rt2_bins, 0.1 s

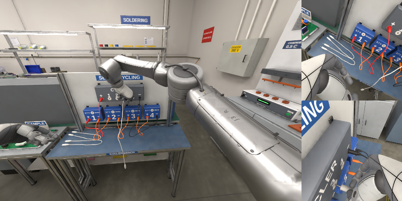R 732 120 1056, 44 38 -81, -1 -90 -43, 0, tips 18 41 123, 19 61 124, 7 49 67, -11 47 60. L 463 344 1030, 6 -81 -58, -76 -41 50, 11, tips 17 -32 122, 18 -70 124, 6 -47 80, -11 -44 71. Base. Camera 146 -4 1340, 90 -7 -44, -8 -100 0

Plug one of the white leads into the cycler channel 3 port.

0 129 128 129 128 130 130 255 128 128 128 128 129 128 128 128 128 128 128 128 128 128 128 128 128 128 230 128 128 128 128 128 128 128 128 128 128 128 128 128 128 128
